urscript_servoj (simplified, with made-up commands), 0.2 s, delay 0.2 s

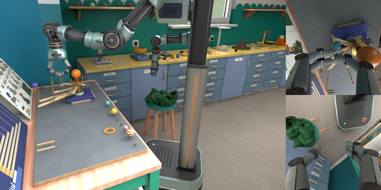R joints -46 4 130 1 -84 -80, 175 -255 46, 0 -3 -100, 13 99 -3, 60, tips 0 -39 146, 12 38 146, -12 38 146. L joints 37 5 66 4 -102 23, 602 279 151, 1 0 -100, -90 -43 -1, 1, tips 0 11 129, 12 -7 129, -12 -7 130. Torso joints 798. Base. Camera -64 1181 477, 21 -90 -39, -97 -23 1
right: servoj([-0.7955, 0.0625, 2.2681, 0.0093, -1.4700, -1.3997])
right: rq_move(135)
right: set_thumb([0.000, -0.039, 0.146])
right: set_index([0.012, 0.038, 0.146])
right: set_middle([-0.012, 0.038, 0.146])
left: servoj([0.6375, 0.0854, 1.1449, 0.0692, -1.7722, 0.4067])
left: rq_move(254)
left: set_thumb([0.000, 0.011, 0.129])
left: set_index([0.012, -0.007, 0.129])
left: set_middle([-0.012, -0.007, 0.130])
set_torso([0.798])
set_base([0.000, 0.000, 0.0000])

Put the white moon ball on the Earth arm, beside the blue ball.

right: servoj([-0.7946, 0.0609, 2.2684, 0.0080, -1.4715, -1.4008])
right: rq_move(134)
left: servoj([0.6433, 0.0856, 1.1260, 0.0678, -1.7718, 0.4054])
left: rq_move(224)
left: set_thumb([0.000, 0.017, 0.130])
left: set_index([0.012, -0.016, 0.131])
left: set_middle([-0.012, -0.016, 0.130])
